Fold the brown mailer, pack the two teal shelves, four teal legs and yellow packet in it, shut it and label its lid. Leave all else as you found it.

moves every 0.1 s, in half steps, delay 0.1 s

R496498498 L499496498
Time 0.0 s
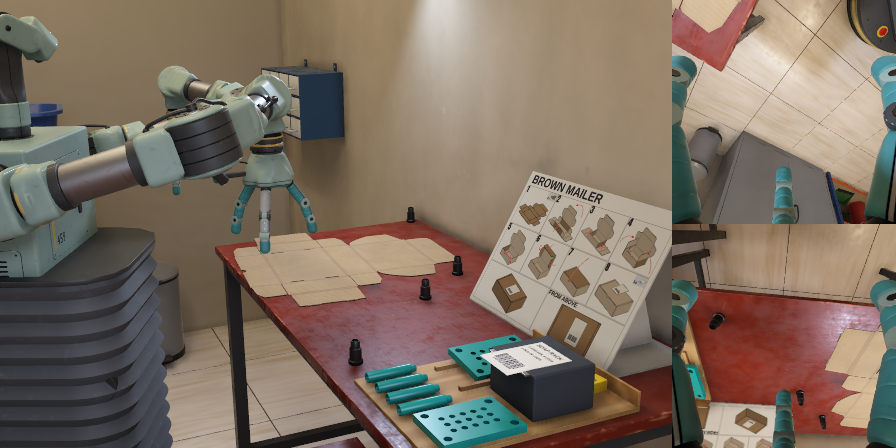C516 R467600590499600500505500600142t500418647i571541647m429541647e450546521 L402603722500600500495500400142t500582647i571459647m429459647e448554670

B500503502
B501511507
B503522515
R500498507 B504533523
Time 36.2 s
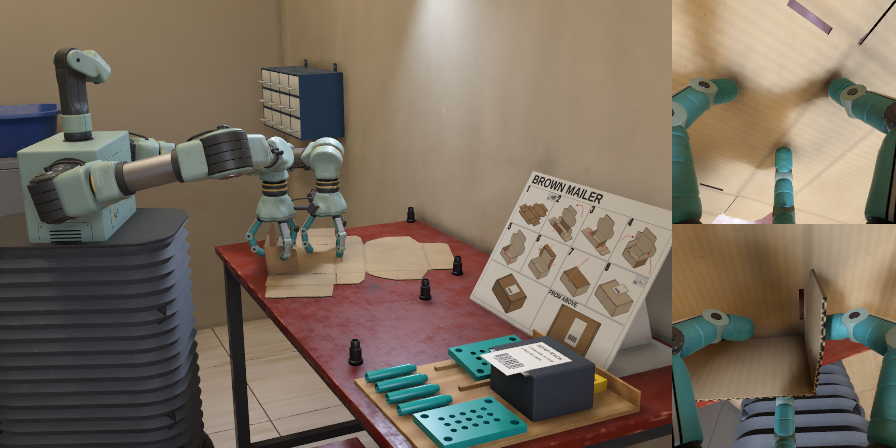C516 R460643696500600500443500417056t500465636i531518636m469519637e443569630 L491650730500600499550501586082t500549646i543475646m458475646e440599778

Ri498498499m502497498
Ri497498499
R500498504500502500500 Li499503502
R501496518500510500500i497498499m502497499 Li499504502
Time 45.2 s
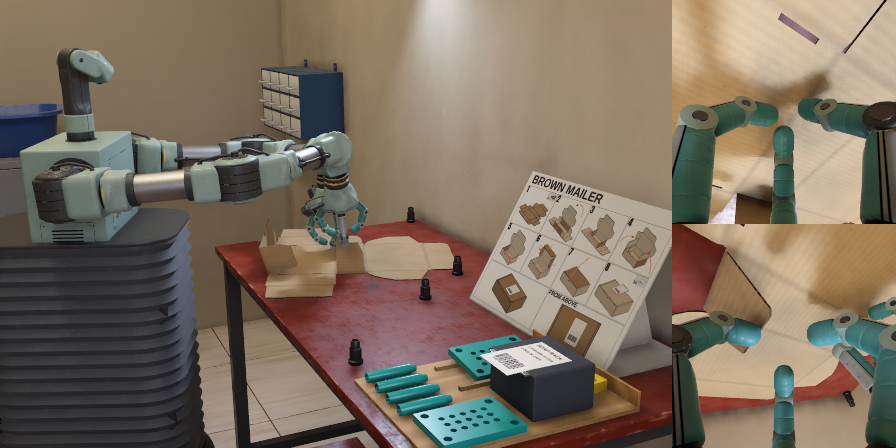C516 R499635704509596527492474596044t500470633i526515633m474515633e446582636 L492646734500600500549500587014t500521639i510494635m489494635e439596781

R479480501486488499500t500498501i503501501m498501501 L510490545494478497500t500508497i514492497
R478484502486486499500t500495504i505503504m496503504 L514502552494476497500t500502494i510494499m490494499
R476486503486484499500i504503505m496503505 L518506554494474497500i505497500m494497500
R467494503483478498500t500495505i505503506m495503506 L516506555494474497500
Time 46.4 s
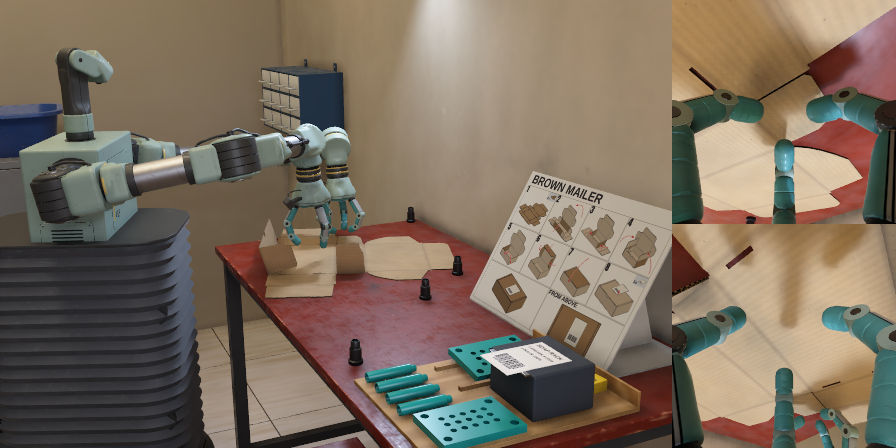C516 R482639707505600501453501588072t500456646i538522646m462522645e445574644 L500648760507599488509512599038t500528632i523487633m477487633e432601794

R487576505497496499500 L507502528497486499500t500493498i493504496m507504496
R492562502 L504500514t500500501i498501499m502501499
R496546500 Lt500498499i495503498m505503498
R496536498 Lt500501501i503498502m497498502
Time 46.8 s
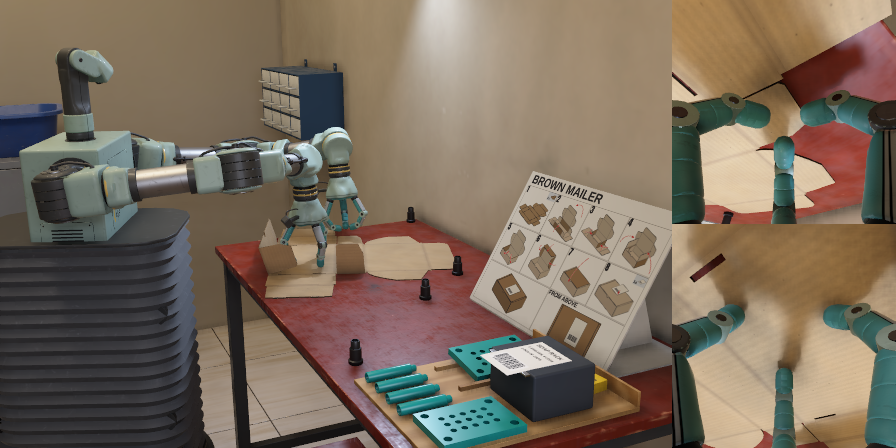C516 R479650709505600500450502587073t500455647i538521645m461523647e445582646 L502649765509599486501513599028t500524632i518490631m482490630e431601796

R501536497 L499500498500500500500t500500501i503498502
R502536496
Ri503504504
Ri503504505
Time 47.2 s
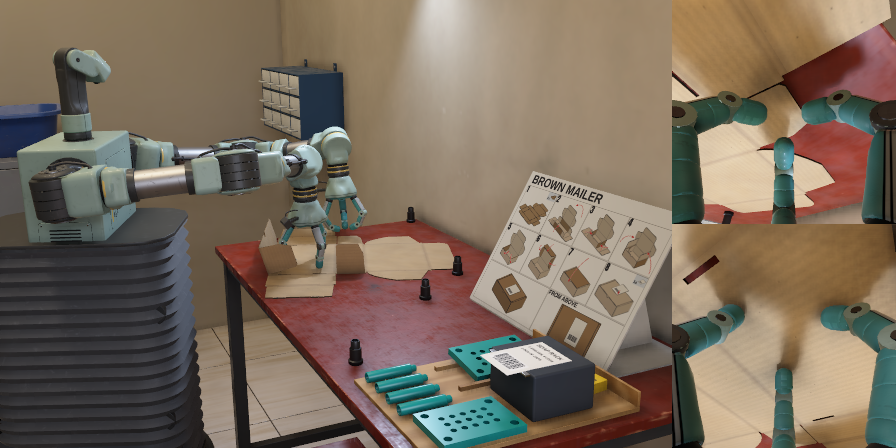C516 R479650709504600501451501587072t500455647i537520644m461522646e445582646 L501649765509599486501514599032t500524633i521488632m479488632e431602796

Ri503505505
Ri504505506m500500501 L502498499
Ri504506506
Rt500499500i505506506 L501504497
Ri505507506 L501512497
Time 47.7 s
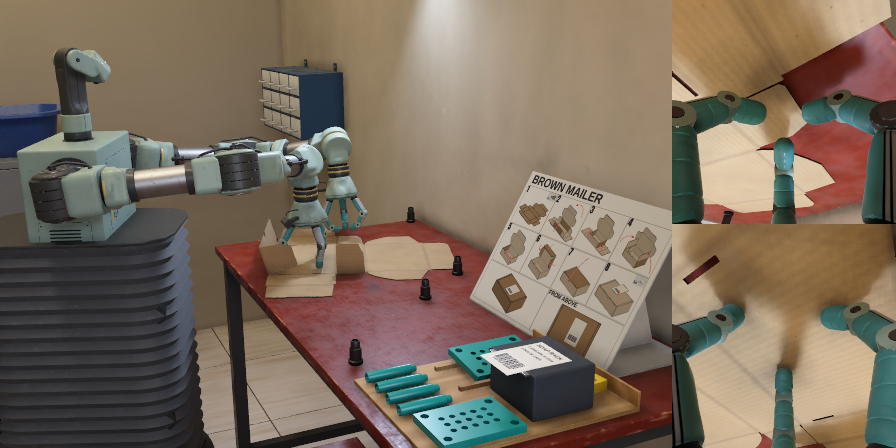C516 R479650709503600501450501587072t500455647i537520645m461522646e445583647 L501649765509599486501514599032t500524633i521488632m479488632e431602796

L501524495
Ri506508506 L501530495
Ri507509505 L501530495
Rt500501500 L502524496
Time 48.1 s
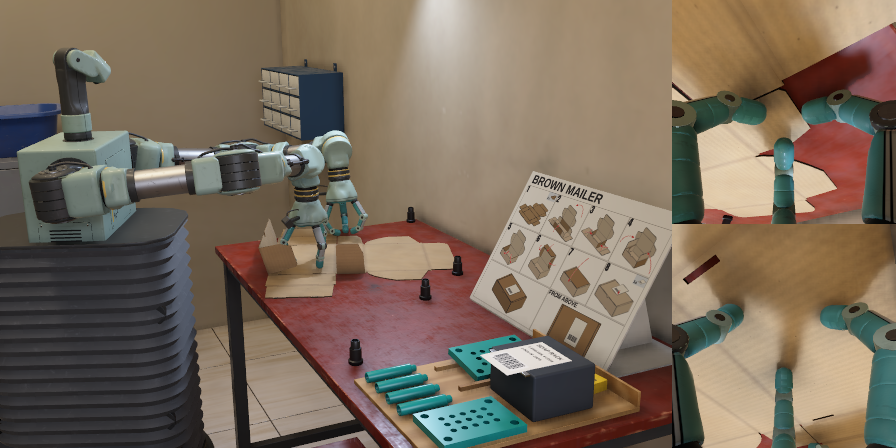C516 R479650709502600501450500587072t500454647i537520646m461522647e445583647 L502653764509599486501514599032t500524633i521488632m479488632e431604795

Ri508510505 L501512495
L500510493
Ri509511505 L500510488
Ri510511505 L501510481i500499502
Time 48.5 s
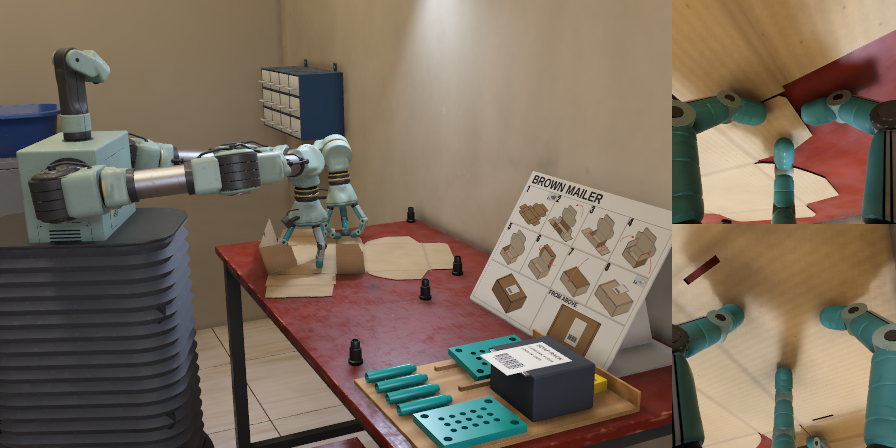C516 R479650709502600501450500587072t500455647i537520646m461522647e445583647 L502654764509599487501513599032t500524632i521489631m479488632e431605795

Ri510512505 L499506479498500501500e503516489
Ri511512505 L501500481496500500500i501498503e502512492
Ri511513504 L499492487491500501500t500500502
L499484491488502500500i502498502
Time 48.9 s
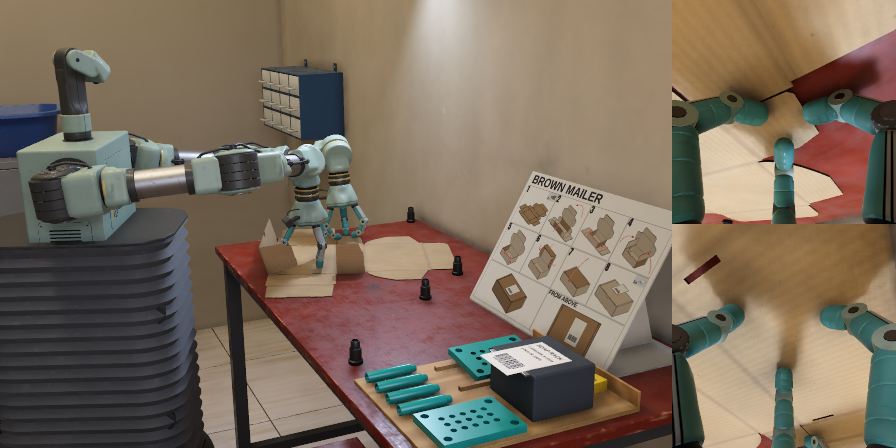C516 R479650709501600501450500587072t500455647i537520646m461522647e445583647 L502654762509599486501514599032t500526632i520489632m479488632e432606794

Ri511514504 L499478494484502500500
Ri511514504 L500470496484502500500t500496499i500500499
L500466493479502501500t500495498
Ri512514504 L499464491477502500500t500494497
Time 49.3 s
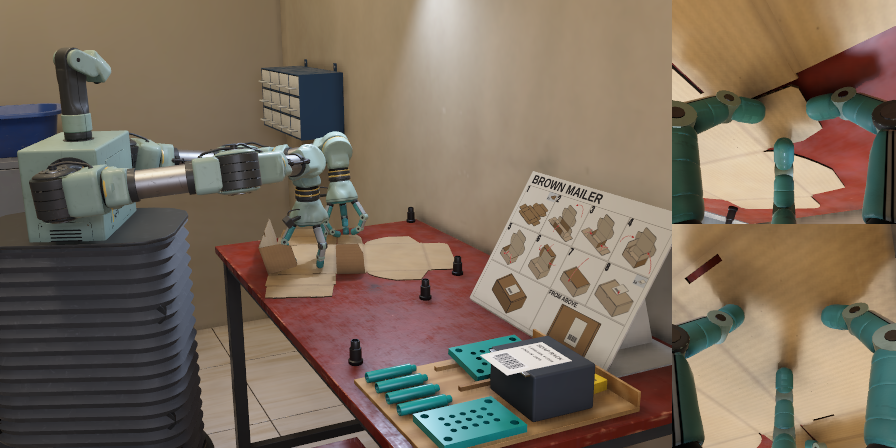C516 R479650709501600501450500587073t500455647i538521646m461523647e445582647 L502650762509597478501522598035t500528635i521487633m479488632e431605795

L500462484479502501500t500493497
Ri512515503m500499499 L499460479484502500500t500492497
L500458468t500493497
L500460461t500492497
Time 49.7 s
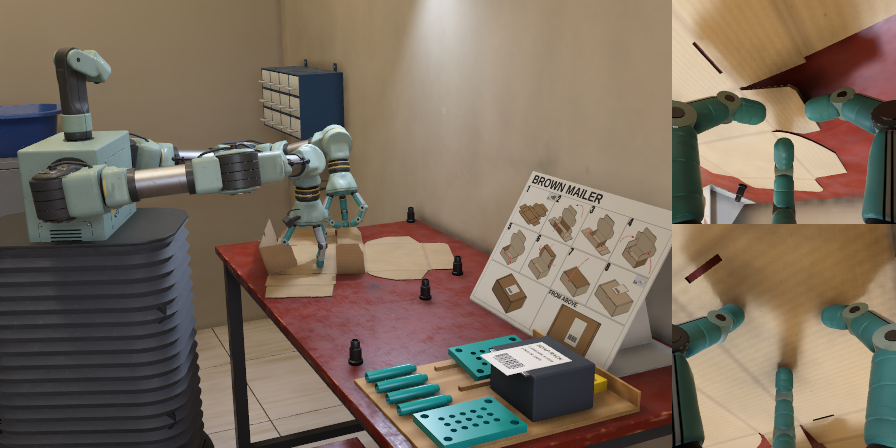C516 R479650709501600501450500587073t500455647i538521646m461522647e445582647 L502644760509594468502532595034t500526634i521488633m479488632e431603796

Ri512515503 L500464449
Rm500501500 L499470443500500500500t500496499
Ri513515504 L499476436504500500500t500499501
L499484431507500500500t500502503
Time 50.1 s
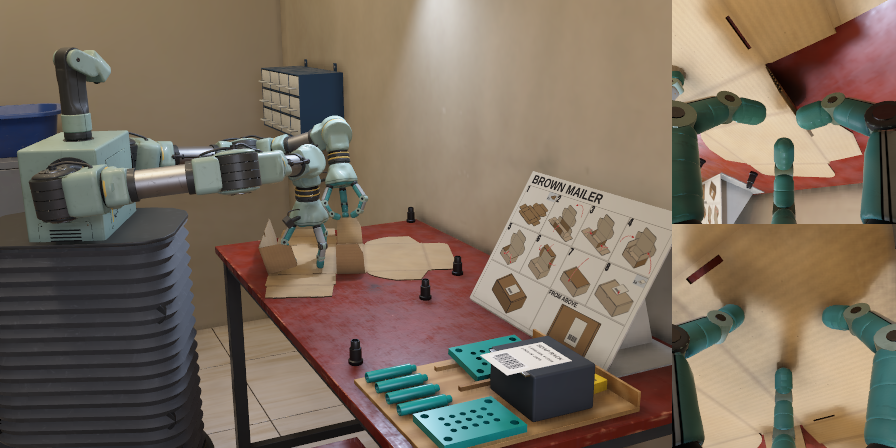C516 R479650709501600501450500587073t500455647i538522646m461522646e445582647 L502638754509594467502533594029t500519629i521488633m479488632e432600794

L498492429510500501500t500503504
L498502429510500501500t500507504i502499500m498499501
Ri513515503 L501512434t500508504
L502520441503500498500t500510504i503499500m497499500
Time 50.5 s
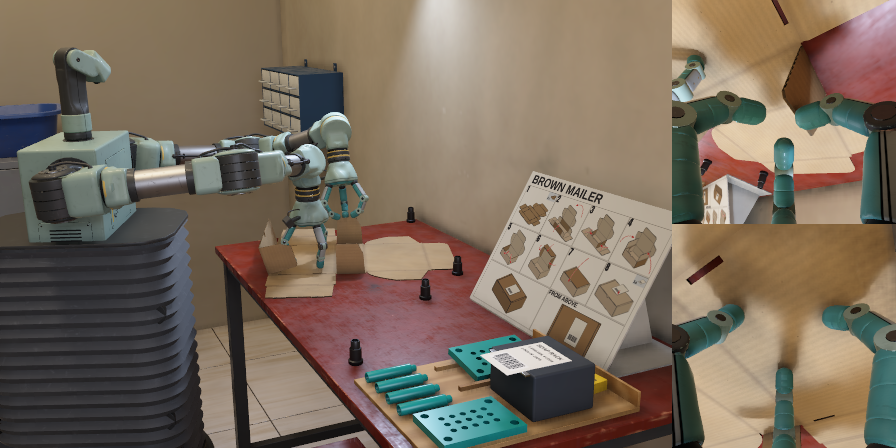C516 R479650709501600501450500587073t500455647i538522646m462523646e445582647 L502636741509596472502527596031t500520630i521487633m478487633e437599787

Ri514515503 L504524456502498496500t500510504m498499500
L506518471502498492500t500504502i500501500m501500500
L510512501504498486500i499500500m501500500
L512510528508498482500t500505500i497501500m503501500
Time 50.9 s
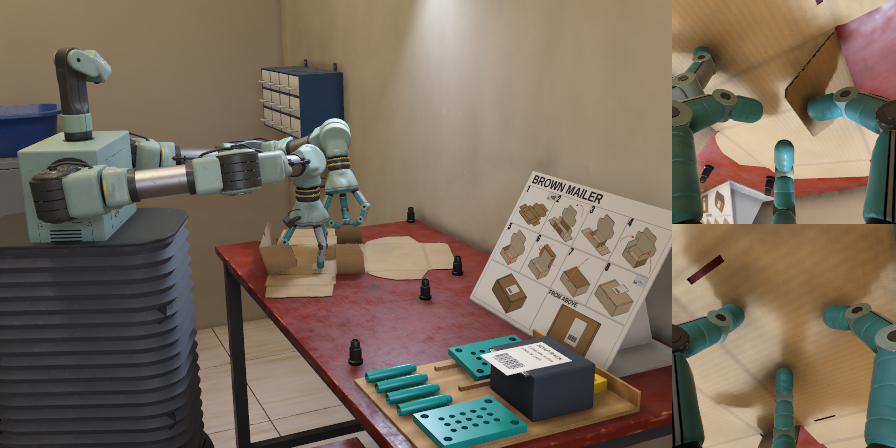C516 R480650709501600500450500587073t500455647i538522646m462523646e445582647 L503639735512596474502526597040t500530634i523487633m477487633e437602784

L514510547514496476500t500499498i495503497m504503497
L514510552515496475500
L510510548515496477500t500495497i496503498m504502498
L506510543511498484500i497502499m503502499
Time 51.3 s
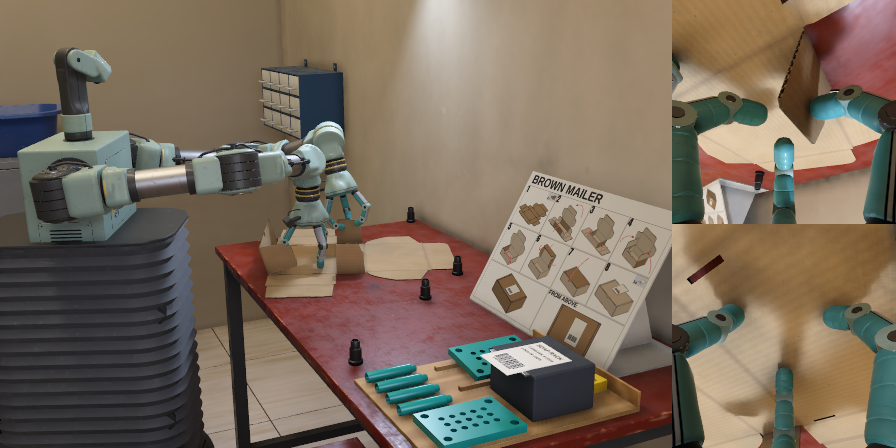C516 R480650709501600500450500587073t500455647i538522646m462523646e445582647 L505641742525595482503518598033t500530633i519489630m481489630e434604791

L505508532t500495498i495502499m505503499
L503506521504498495500t500495499i495502499m505503499
Lt500495499i496502499
Lt500498502i505497503m495497503
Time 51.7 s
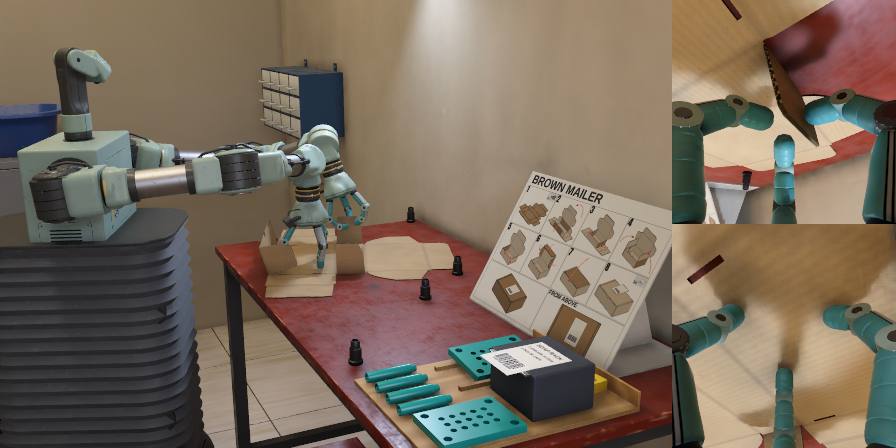C516 R480650709501600500450500587073t500455647i538522646m462523646e445582647 L506642747530594486503514599023t500525631i515491630m485492629e432605793

hold
L500500500t500497502i500501503m501500503
Lt500494500i497502501m503502501
Lt500494500
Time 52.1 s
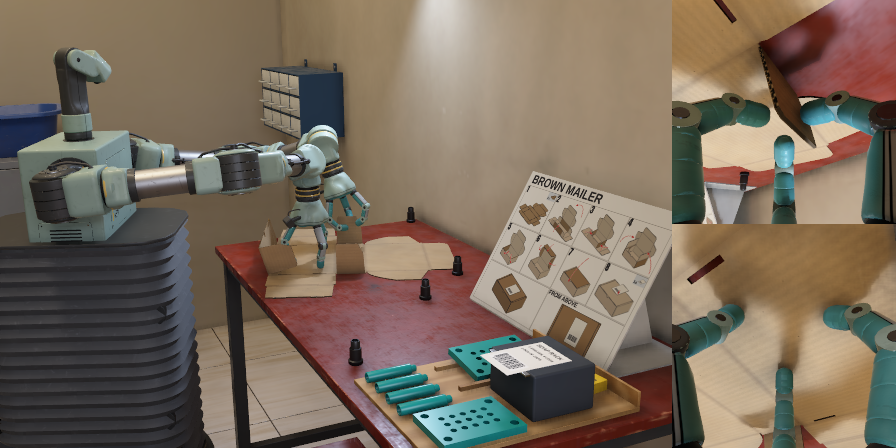C516 R480650709501600500450500587073t500455647i538522646m462523646e445582647 L506643748531594486502514599027t500523633i518489632m482490632e432605794

Lt500495500i495502500m504503500
Ri513514504 Lt500496500i496502500m504502500
Lt500496500i496503500m504502500
Lt500501500i496503500m505502500
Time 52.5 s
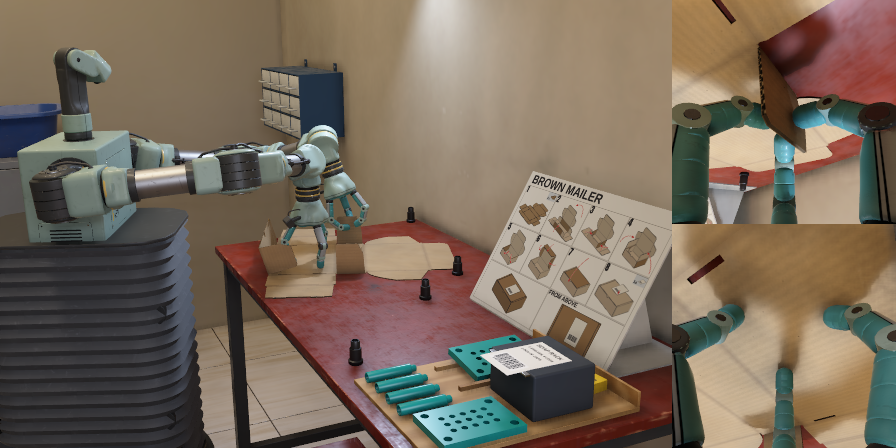C516 R480650709501600500450500587073t500455647i538522646m462523646e445582647 L506643748531594486502514599014t500516633i512493633m487493633e432605794

Li496503500m504502500
Lt500503500i495502500m504502500
Li495502500m504503500
Li496502500m504503500
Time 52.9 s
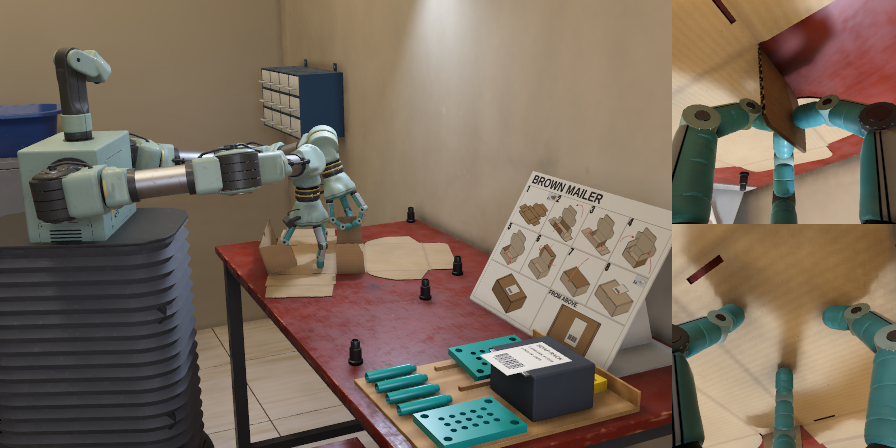C516 R479650709501600500450500587073t500455647i538522646m462523646e445582647 L506643748531594486502514599007t500517633i508496633m492495633e432605794

Lt500497499i497502498m503502498
Lt500490495i489506491m511505491
Lt500484490i481510481m518510482
Lt500482487i477512475m523512475
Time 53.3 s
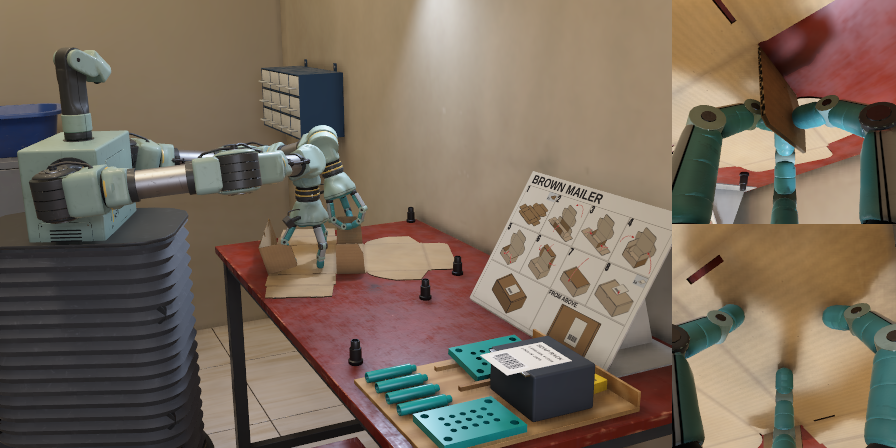C516 R479650709501600500450500587073t500455647i538522646m462523646e445582647 L506643748531594486502514599001t500514631i506498632m494498632e432606794

Ri514515503 Lm522511477
Lt500483488i477512476m522512477
hold
hold
Lt500483487i477513475
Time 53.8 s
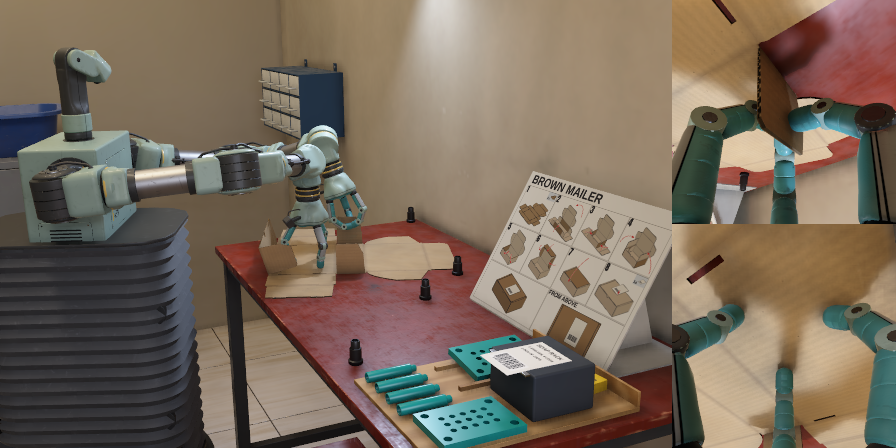C516 R480650709501600500450500587073t500455647i538522646m462523646e445582647 L506643748531594486502514599000t500512631i505497632m495497632e432606794

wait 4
L502498499
hold
hold
L496494498
L487490498
L474484499
Ri513514504 L460480498e488502519
L450480497
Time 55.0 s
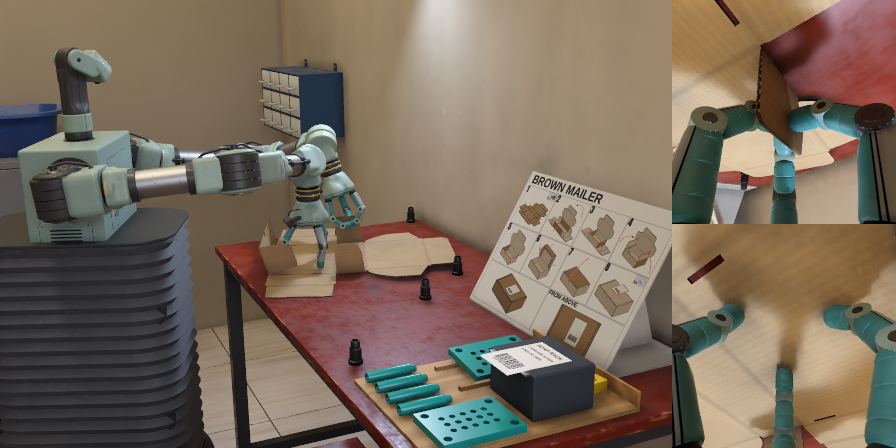C516 R480650709501600501450500587074t500455647i539523646m462523646e445582647 L504641748531594486503514599000t500512632i505498632m495497632e430605796

L444484496501496502500
L442488492501490502500
L442496488502484499500m522512476
Ri509511503 L440506482503476498500e486494520
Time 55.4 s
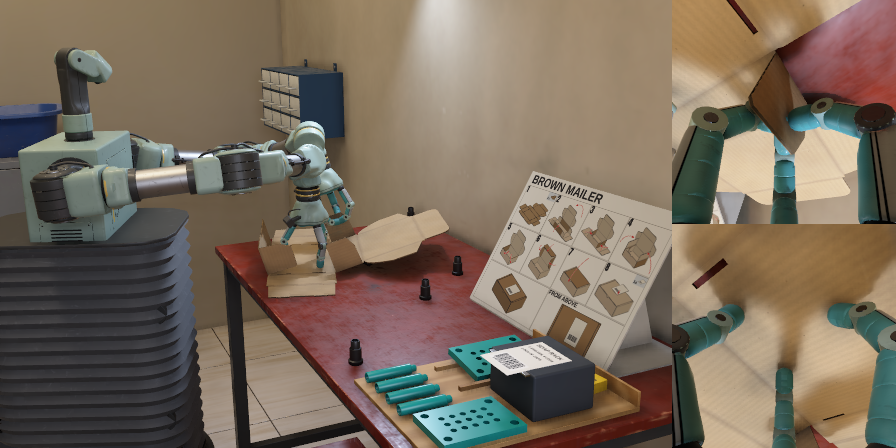C516 R479650709501600501450500587076t500455647i542525646m462523646e445582647 L496639749533594488499513599000t500513632i505498633m495498632e427606800

Ri507510503 L442516476503468498500e492488514
Ri506509504 L444528475503462498500e499486505
Ri506508504 L451538476502462496500e500500500
Ri506508504 L461542481501468497500e501506497
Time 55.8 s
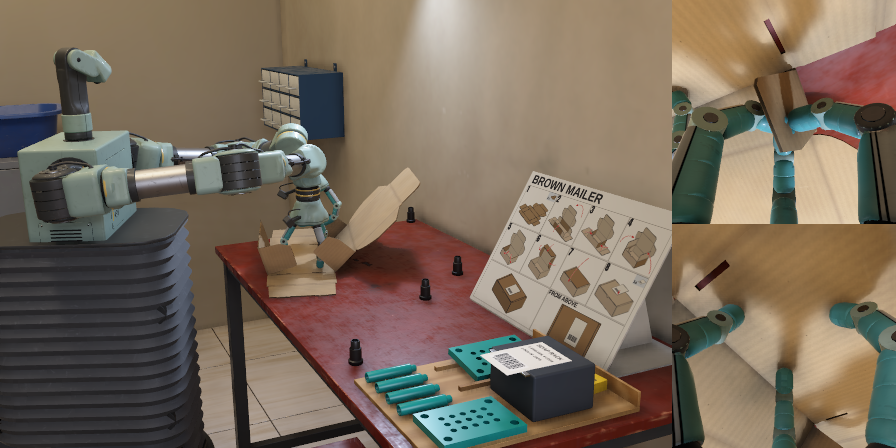C516 R479650709500600501450500587076t500455647i542525646m462523646e445583647 L488640746538592498481510598000t500512631i505497633m495497632e426603802

Ri506508504 L470544485500478500500e501510497
Ri506507503 L482546490499488503500e501510497
L491546493t500484490e499512498
L500544496e499510498
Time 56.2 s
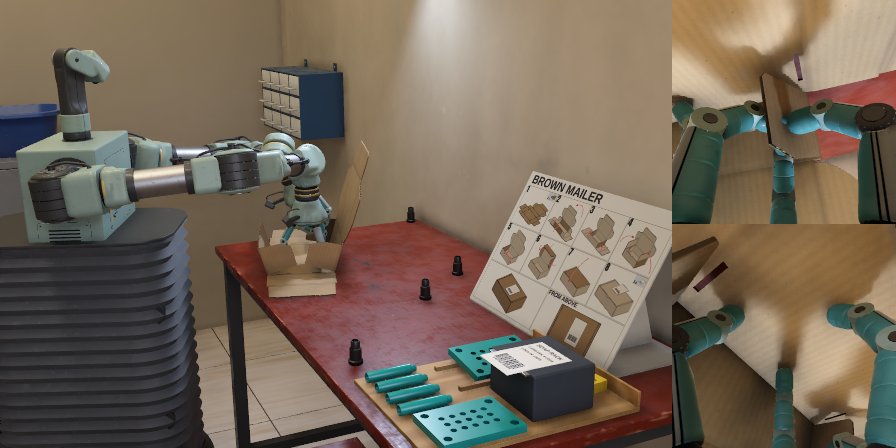C516 R479650709501600501450500587075t500455647i540524647m462523646e445583648 L483644744541591504468510594000t500511628i505496633m495496632e426602802

R503536498i506507504 L504544500e497510502
R501526497i506506504 L505542501
R501510497i503503502m501499500 L506538503t500486494m523515475
R497486495498506489500t500501500i500500501 L509534504
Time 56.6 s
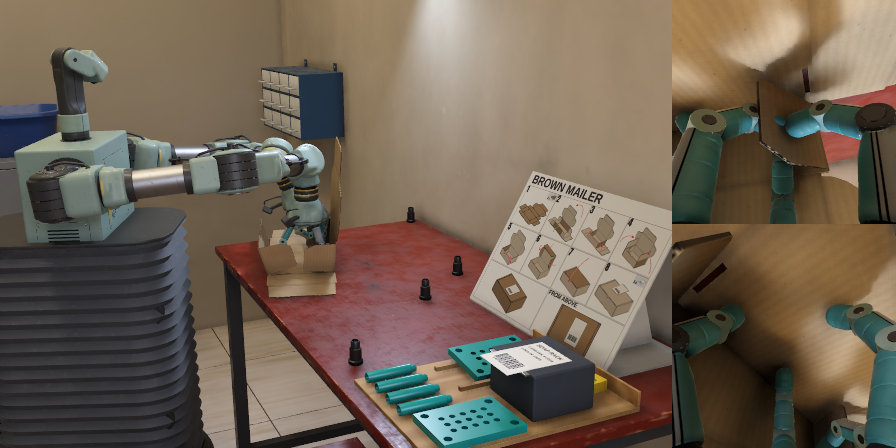C516 R478650709501600501450500587074t500455647i538524647m462523646e445582647 L482646743541591503468511594001t500510626i504494633m494495633e426602802

R495458491500512488500t500504496i499497496m503498497
R492432486501520490500t500505499i495493498m507496499 L504530502
R492414482503526489500t500512499i484489495m515491496
R490414478502528492500t500520495i475485490m524486490
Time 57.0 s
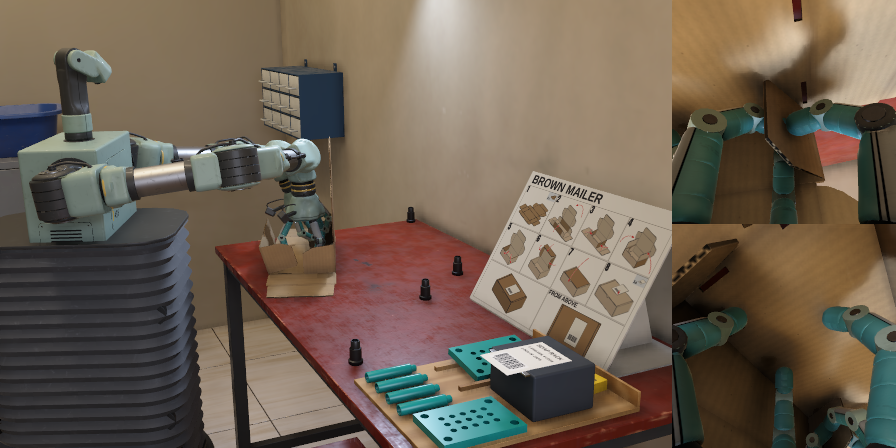C516 R478645708505600500455502589067t500459644i536521645m465520644e445578644 L484647744541591503468511594000t500511628i504496632m494496632e426602803

R490422471503530494500t500501494i501500494m499500494e494462462 L496524500500500504500
R493436456507530496500i508504496m492504496e495474445
R494454434511530498500t500494496i508504494m492504495
R497474411516528500500t500501494i503502495m497502496
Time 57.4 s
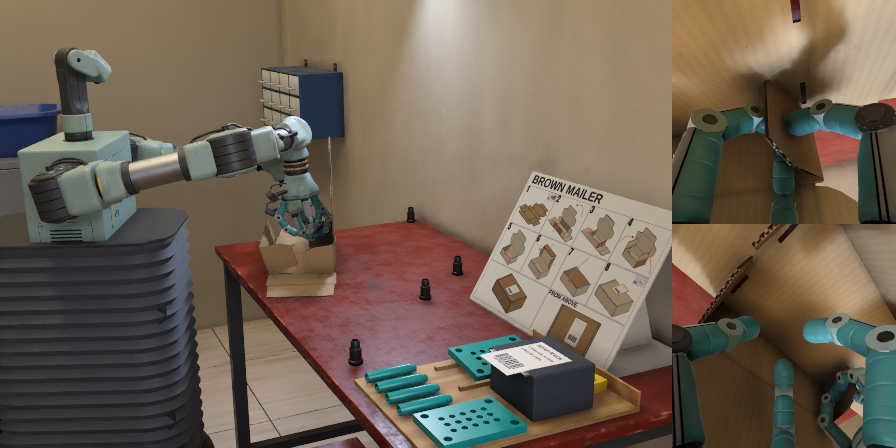C516 R477631703510600501471502596046t500466640i526515639m474515638e444571638 L484647744541591503468511594000t500511628i504496632m494496632e426602803

R498488394519526501500t500501498m500500496
R499498384520526502500t500501497i499500498m501500498
R498502383519524505500t500501498i496498499m504498499
R499512387516522504500t500503497
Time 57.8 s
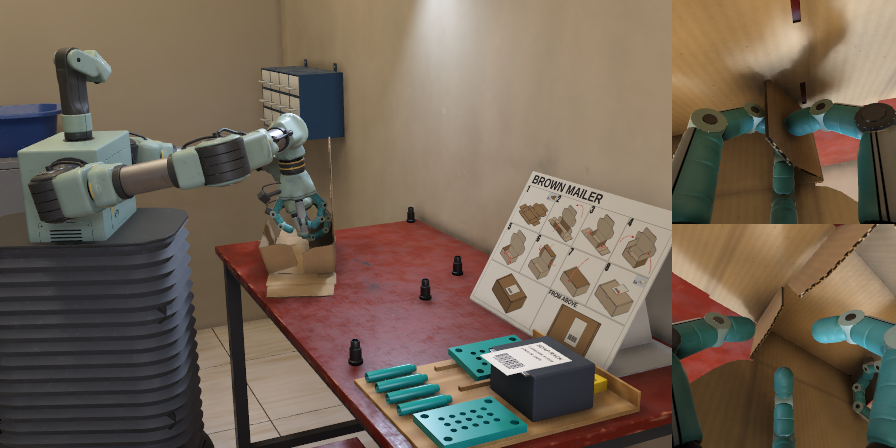C516 R476628685511599510489491599049t500466635i528516633m472516633e441573612 L484647744541591503468511594000t500511628i504496632m494496632e426602803

R498528394512518505500t500504498m504498499
R499552403506512506500t500504499i497498499
R501570411501506506500i497498500m503498500
R501582418498500508500t500502500
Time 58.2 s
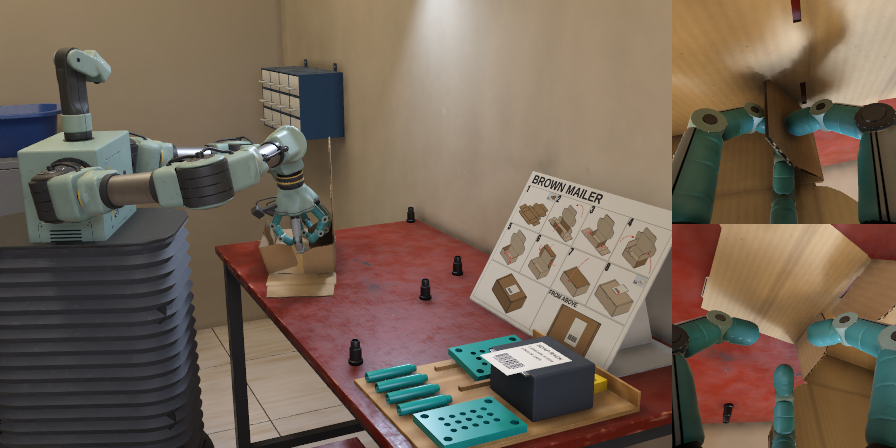C516 R476634667509598516500484599040t500471632i524514633m477514632e435580595 L484647744541591503468511594000t500511628i504496632m494496632e426602803

R500582426497500506500t500502500i499500500m499500500
R500566440496500505500t500505499i496498498m504498498
R499546459t500503500i499499500m501500500
R499522479497500502500t500502499i496497498m504498498
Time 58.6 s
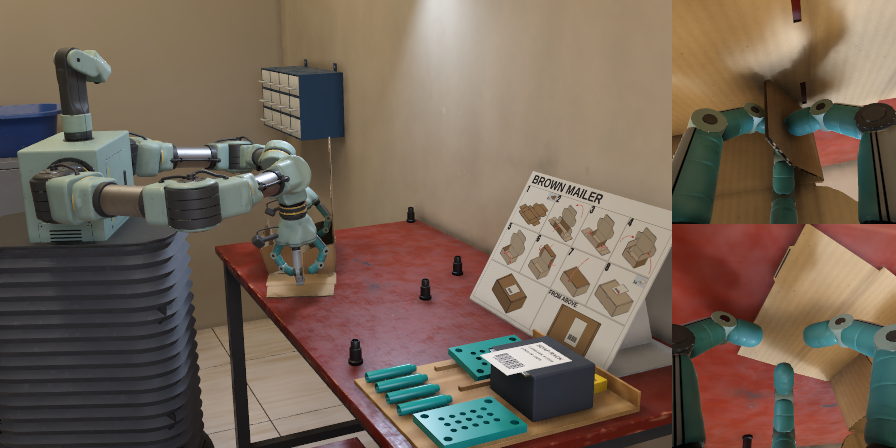C516 R476647655506599515500485599033t500475632i521512632m479512632e432587588 L484647744541591503468511594000t500511628i504496632m494496632e426602803

R499508491t500505498i492495496m508495496
Rt500501500i499499500m501499500
R500500500500500500500t500499501i503502502m497501502
Rm495503503
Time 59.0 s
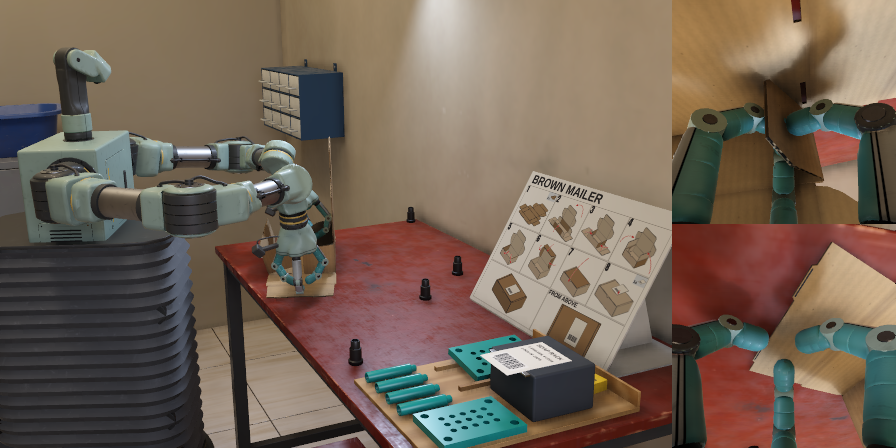C516 R476649653505599514500486599023t500478631i516509630m484509630e431587588 L484647744541591503468511594000t500511628i504496632m494496632e426602803

hold
R499504503
R500510504
R499522510
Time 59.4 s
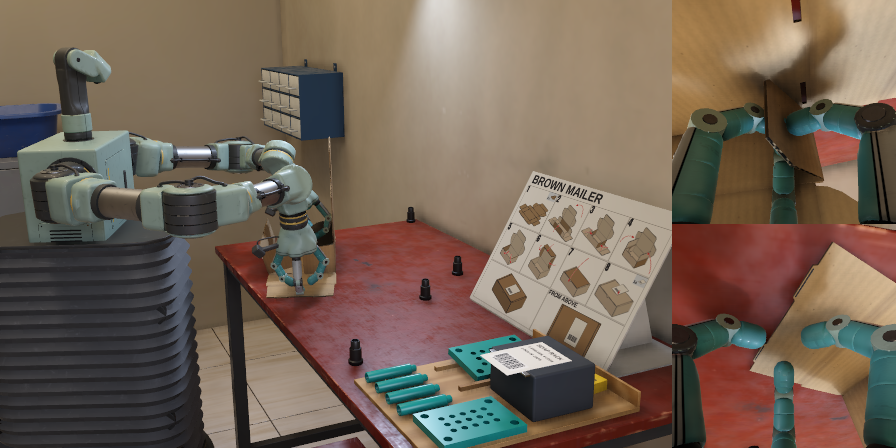C516 R476649653505599514500486599032t500475632i521512633m479512632e431588588 L484647744541591503468511594000t500511628i504496632m494496632e426602803

R500530512
R500530512
R501524509
R501514509
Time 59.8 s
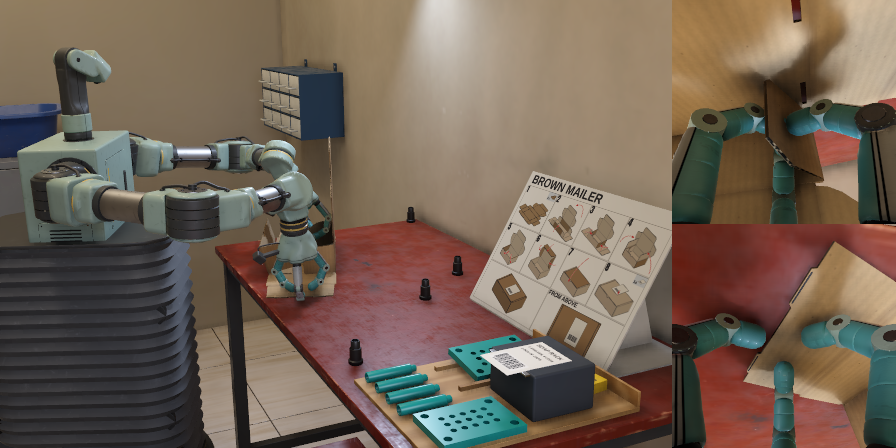C516 R476654655505599514500486599032t500475632i521512632m479512632e432591589 L484647744541591503468511594000t500511628i504496632m494496632e426602803

R499510510t500500501
R499508514
R499508519t500500502i501502502
R498500517507498500500i501503502
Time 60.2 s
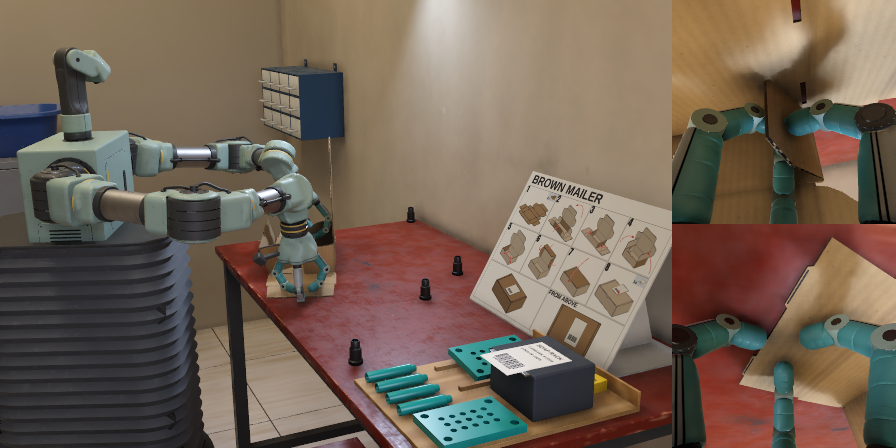C516 R476654656506599513501486599031t500476631i520510631m479512632e433591590 L484647744541591503468511594000t500511628i504496632m494496632e426603803

R499490510513498499500
R499480505521498499500t500501502i502502502
R499470503528498500500t500503501i501500500
R498460504533498501500i500499500
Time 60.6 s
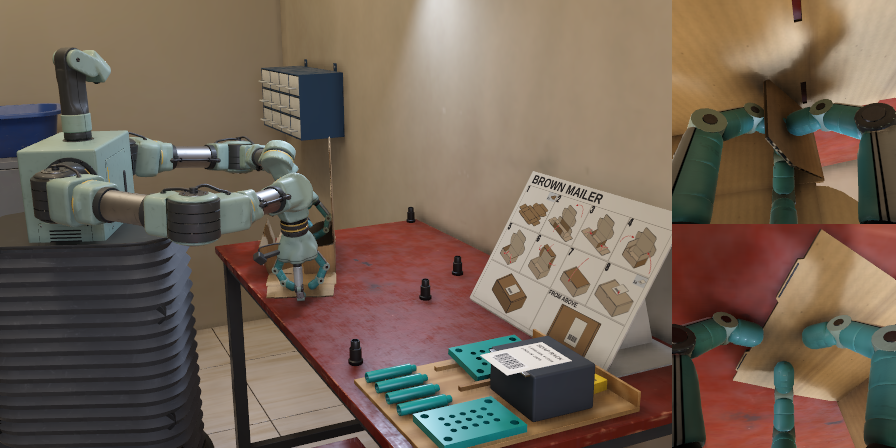C516 R476653657505598519500481598035t500473634i521513633m479512632e432592589 L484647744541591503468511594000t500511628i504496632m494496632e426603803

R498454508538498501500t500506498
R498452517535498500500
R500450528530498499500t500507497
R499450542t500508496 L496524500
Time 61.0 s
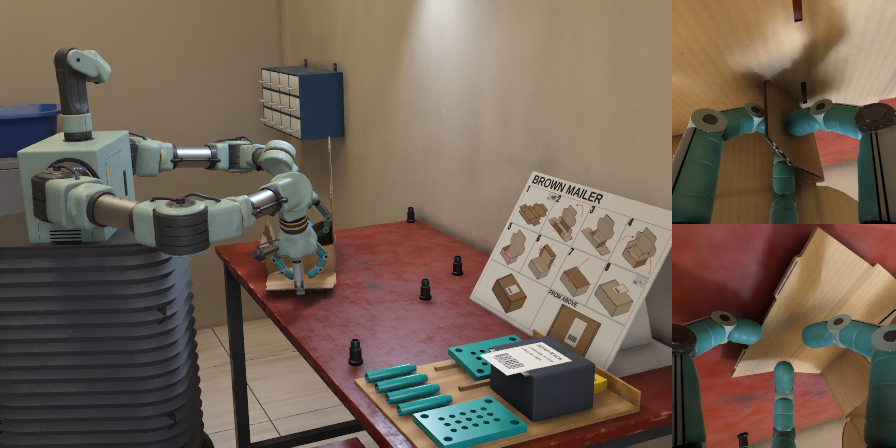C516 R476646658505593537500463593035t500472635i521512633m479512632e428594583 L484647744541591503468511594000t500511628i504496632m494496632e426602803

R498452557511498498500t500509496
R499462566t500509497
R499476561t500505500i501501500m499501500
R498488536500492496500t500500502
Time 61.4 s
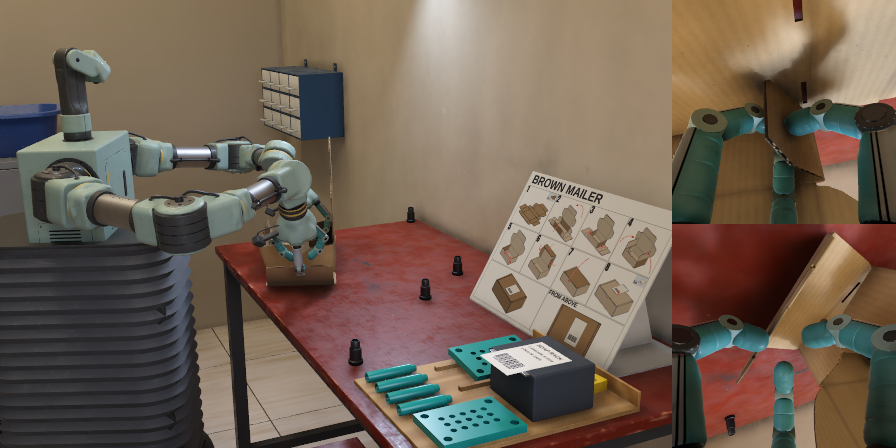C516 R476638664505589544499456590030t500480629i521512633m479512632e429593585 L484647744541591503468511594000t500511628i504496632m494496632e426603803

R494496510495482491500t500494504i503502500m497502500
R491500484487462482500t500492504
R487502470480446477500t500490504m497501500
R486506460475430473500t500489504i503502500m497502500
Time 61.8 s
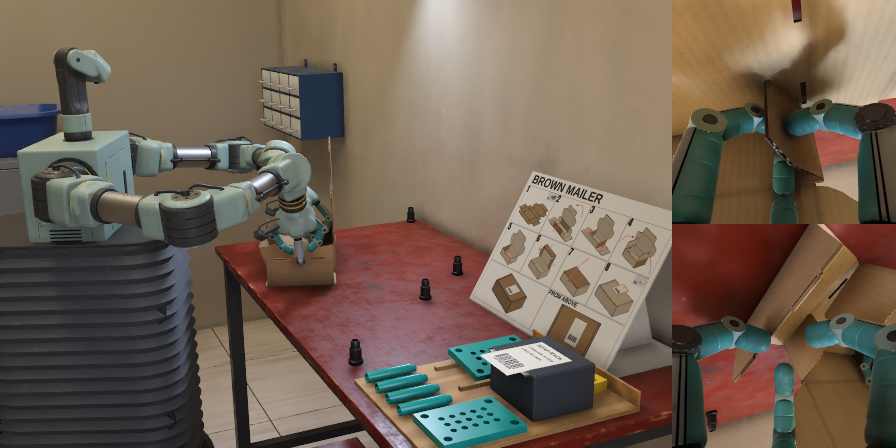C516 R475636667505591541484460590036t500477631i524514633m477514633e431590587 L484647744541591503468511594000t500511628i504496632m494496632e426602803

R485510455475420473500m498501500
R484526449476412475500i504502501m496502501
R482544450480408477500t500498500i504502501m496502502
R484560456484414481500t500498500
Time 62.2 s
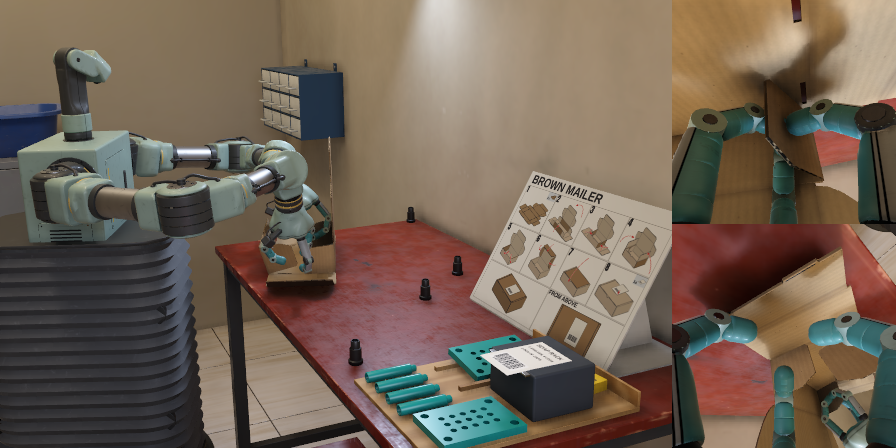C516 R473638660504595531445476580046t500468634i526515633m474515633e429586585 L484647744541591503468511594000t500511628i504496632m494496632e426602803

R488564468490428487500i502501501
R493558483495454491500
R495546496500476496500
R493528509
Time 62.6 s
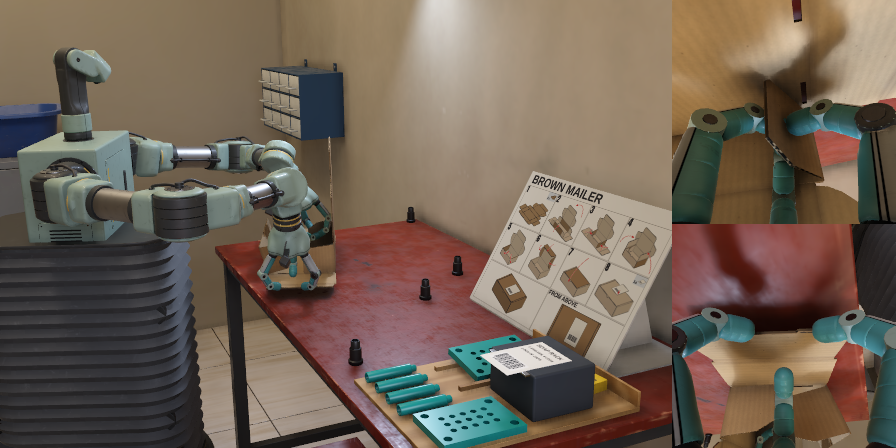C516 R471649654500597525414487549051t500466634i529517634m471517634e428588583 L484647744541591503468511594000t500511628i504496632m494496632e426602803

R490512518502498499500
R480500533504500500500
R472498547i501500501m499501501e510502513
R466496557504500500500
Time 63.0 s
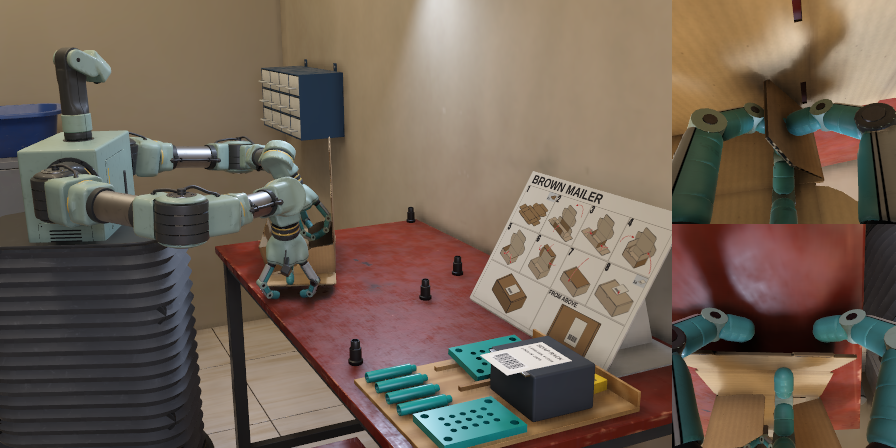C516 R469652656500596526412488546052t500466634i529517635m471517634e428591583 L484647744541591503468511594000t500511628i504496632m494496632e426602803

R462496562504500500500t500500501
R461496564505500501500
R462494562507498500500t500499502i501501501m499500501
R469484546507490496500
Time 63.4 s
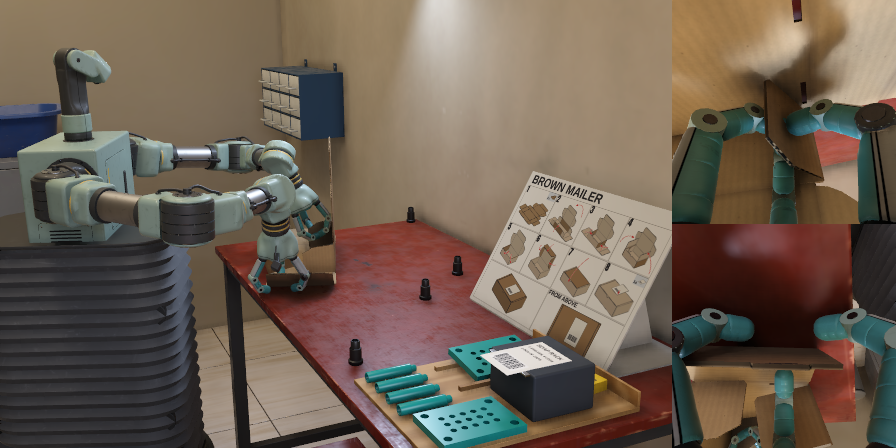C516 R462652667500596529412486546054t500465635i530517636m470517635e431592588 L484647744541591503468511594000t500511628i504496632m494496632e426603803

R478472527507480489500t500499503i501501503m498501503
R484460512508466474500t500498502i501501502
R485454514507458461500t500500501i502501503m498501503
R478458522502452448500
